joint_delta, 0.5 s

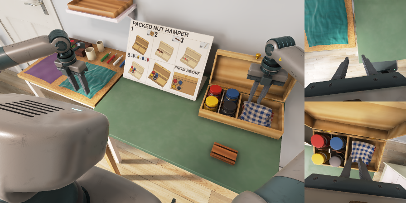R joints 96 43 -97 75 -85 88 -144, 713 -364 906, 0 -1 -100, -8 -100 1, 24. L joints 99 66 -96 112 94 -91 41, 535 403 919, 0 0 -100, -8 -100 0, 52. Torso joints 625. Base. Camera 28 -169 1569, 61 26 -75, 33 -94 -5

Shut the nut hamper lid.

R501500501500501501501500 B500500500
